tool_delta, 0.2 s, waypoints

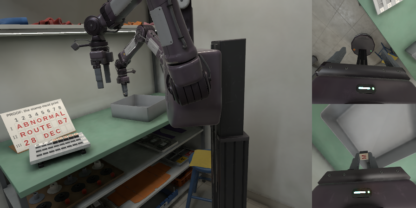R -250 319 1470, 2 100 -2, 53 -3 -85, 26. L -213 126 809, 0 100 0, 1 0 100, 110. Base. Camera 469, -2 27 96, 100 8 0

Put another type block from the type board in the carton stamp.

R501501499500500500494 L499500500500500500500 B510530570
